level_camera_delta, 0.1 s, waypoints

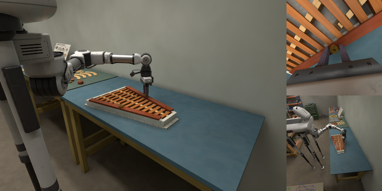R 14 401 979, 0 100 0, -24 0 97, 32. Base. Camera 468, 0 39 92, 100 1 0

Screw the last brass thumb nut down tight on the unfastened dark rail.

R500500500500501500507 B500500500
